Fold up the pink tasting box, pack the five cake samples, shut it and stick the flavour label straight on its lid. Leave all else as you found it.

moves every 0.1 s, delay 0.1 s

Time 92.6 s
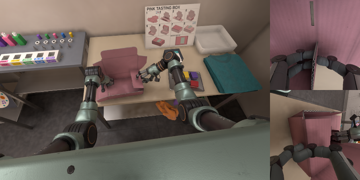C560 R507666362428569488432427488014t500467640i512478598m488518646e556616290 L450684365508595530401511491000t500510627i512495629m488495630e448620269

Rm500495500
R497501500499500499500m500494500
R497503500499501493500
R498506501500502487500
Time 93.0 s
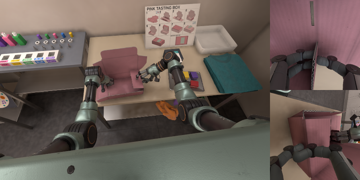C560 R507667361429569488432428488014t500467639i512478598m488517647e555616290 L450684365508595530401511491000t500510627i512495629m488495630e448620269

R498508501501502484500
R498509501502501483500m500500499
R499510500503499484500m500500498 L500513496
R500498500499500504500m500501497
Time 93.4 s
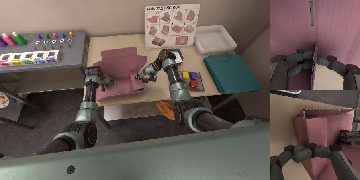C560 R507669362443582490419443489012t500468639i512478598m488516647e550617289 L450684365508595530401512491000t500510627i512495629m488495630e448620269

R500495500
Rm500499499 L500512496
Rm500498501
Rm500497503
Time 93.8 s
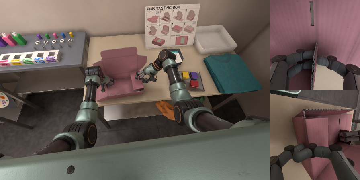C560 R506669362440580490421440490012t500468639i512478598m488517645e551617289 L450684365508595530401511491000t500510627i512495629m488495630e448620269

R499502500501500497500m500494502
R500508499503498488500m500494502 L500512496
R500511497504497483500m500495501
R500508497502498488500m500496500
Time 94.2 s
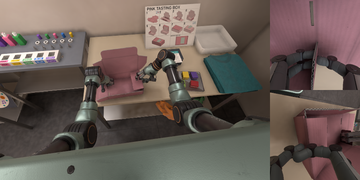C560 R507670362446584491417445487011t500469639i512478598m488516648e549617289 L450684365508595530401511491000t500510627i512495629m488495630e448620269

R500506498500500494500m500498498 L500513496
Rm500502497 L500513496
Rm500506498
Rm500506498
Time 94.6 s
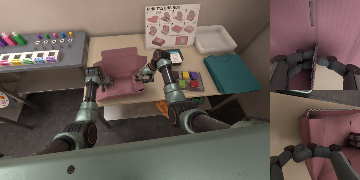C560 R507671362455589492412455485011t500469639i512478598m488516647e546617288 L450684365508595531401512491000t500510627i512495629m488494630e448620269

Rm500503498
Rm500498499
Rm500493500
Rm500491502
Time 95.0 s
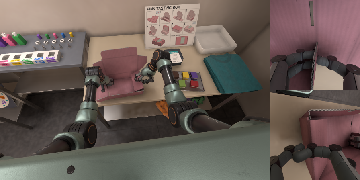C560 R507672361456589492412455485014t500469639i512478598m488521645e546617288 L450684365508595530401512491000t500510627i512495629m488494630e448620269

Rm500491502 L500510496
Rm500491502 L500508496
R500501500m500490500
Rm500491498
